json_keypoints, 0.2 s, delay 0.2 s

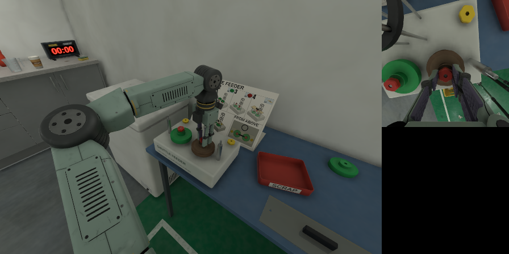R 670 -224 109, 0 0 -100, -94 -35 0, 29. Base. Camera 239 -27 515, 76 -25 -59, -31 -95 0
{"arm": {"points": [669.9, -223.4, 229.1, 693.5, -215.1, 109.2, 647.3, -232.4, 109.0]}, "base": [0.0, 0.0, 0.000]}

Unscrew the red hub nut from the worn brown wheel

{"arm": {"points": [670.9, -224.7, 229.7, 695.0, -243.1, 109.7, 645.3, -208.4, 109.7]}, "base": [-0.1, 0.0, 0.000]}
